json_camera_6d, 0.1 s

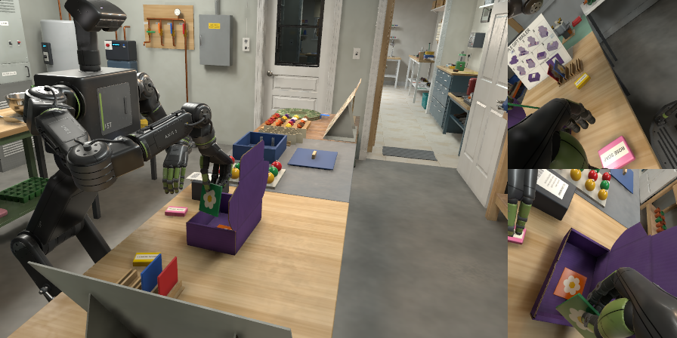R -125 53 1107, -11 99 5, 57 2 82, 0, tips 16 38 124, 21 55 125, 3 52 125, -12 49 121, -28 49 109. L -279 55 1314, -3 94 34, 10 -34 94, 68, tips 15 -5 125, 21 -88 126, 4 -88 125, -12 -89 121, -27 -89 109. Base. Camera 617, 3 -94 -34
{"right": {"position": [-0.125, 0.053, 1.107], "rotation": [-0.813, -0.117, 0.570, 0.572, 0.023, 0.820], "gripper": 0.000, "thumb": [0.016, 0.038, 0.124], "index": [0.021, 0.055, 0.125], "middle": [0.003, 0.052, 0.125], "ring": [-0.012, 0.049, 0.121], "little": [-0.028, 0.049, 0.109]}, "left": {"position": [-0.279, 0.055, 1.314], "rotation": [-0.995, -0.060, 0.083, 0.098, -0.339, 0.936], "gripper": 0.068, "thumb": [0.015, -0.005, 0.125], "index": [0.021, -0.088, 0.126], "middle": [0.004, -0.088, 0.125], "ring": [-0.012, -0.089, 0.121], "little": [-0.027, -0.089, 0.109]}, "base": [0.000, 0.000, 0.000]}

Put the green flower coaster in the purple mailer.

{"right": {"position": [-0.101, 0.050, 1.146], "rotation": [-0.912, -0.084, 0.402, 0.400, 0.042, 0.915], "gripper": 0.001, "thumb": [0.014, 0.053, 0.119], "index": [0.020, 0.045, 0.121], "middle": [0.004, 0.049, 0.122], "ring": [-0.012, 0.046, 0.120], "little": [-0.028, 0.049, 0.109]}, "left": {"position": [-0.279, 0.055, 1.314], "rotation": [-0.995, -0.060, 0.083, 0.098, -0.339, 0.936], "gripper": 0.068, "thumb": [0.015, -0.004, 0.125], "index": [0.021, -0.089, 0.126], "middle": [0.004, -0.088, 0.125], "ring": [-0.012, -0.089, 0.121], "little": [-0.027, -0.091, 0.108]}, "base": [0.000, 0.000, 0.000]}
